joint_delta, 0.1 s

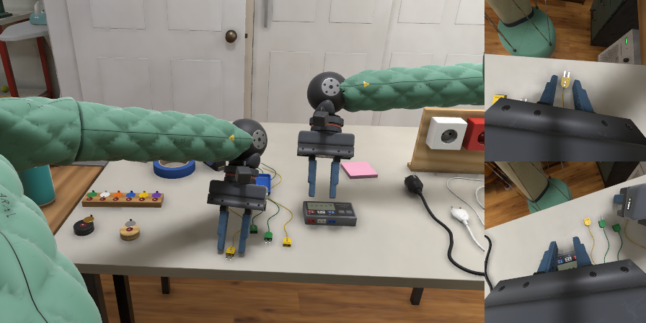R joints 111 65 -110 121 -49 83 -89, 560 -261 92, -43 36 -83, 65 76 0, 30. L joints 102 13 -108 102 -60 100 -141, 595 -66 16, -40 40 -83, 71 71 0, 30. Torso joints 461. Camera 68 264 516, 74 -49 -46, -55 -84 2

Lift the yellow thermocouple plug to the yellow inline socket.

L499500500500499499500470
